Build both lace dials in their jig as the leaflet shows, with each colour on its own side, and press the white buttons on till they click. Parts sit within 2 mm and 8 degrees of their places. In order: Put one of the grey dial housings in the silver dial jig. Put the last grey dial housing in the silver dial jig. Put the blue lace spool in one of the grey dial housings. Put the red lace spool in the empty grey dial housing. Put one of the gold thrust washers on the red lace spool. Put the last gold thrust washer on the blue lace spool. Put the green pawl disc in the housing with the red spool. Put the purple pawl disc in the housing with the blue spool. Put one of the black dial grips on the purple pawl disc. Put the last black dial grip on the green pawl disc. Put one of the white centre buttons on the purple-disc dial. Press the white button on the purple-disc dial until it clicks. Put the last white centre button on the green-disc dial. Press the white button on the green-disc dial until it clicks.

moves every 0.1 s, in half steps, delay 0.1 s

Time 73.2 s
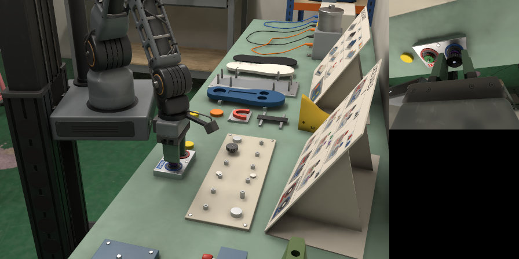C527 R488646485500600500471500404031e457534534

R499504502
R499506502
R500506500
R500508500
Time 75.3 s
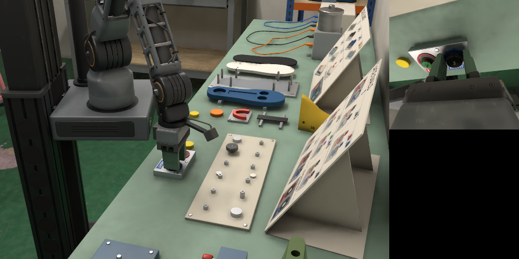C527 R487650485500600500471500404037e458535532

R509472504
R539476521
R566486538502500501503
R577494544
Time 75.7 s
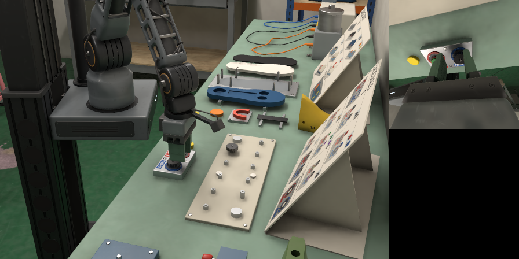C527 R493645489500600500471500404037e458534535

R575496542
R575500542
R577502544
R575504542
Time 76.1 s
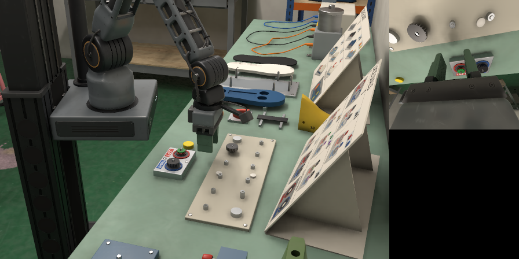C527 R510645498499600500471500404040e465535539

R571504539
R553506529
R535506520
R517504510
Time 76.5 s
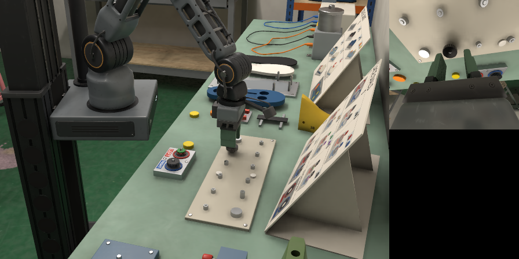C527 R523646505499600500471500404040e473538541

R508502503
hold
hold
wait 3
R500508500
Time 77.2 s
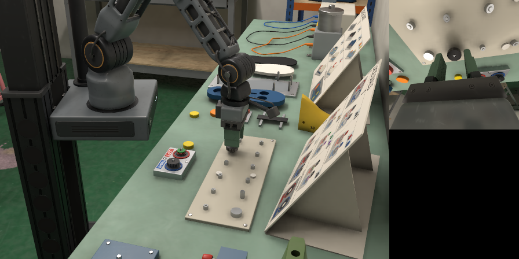C527 R525647507500600500471500404040e474539541

R499518502
R499524502
R500522500
R500514500
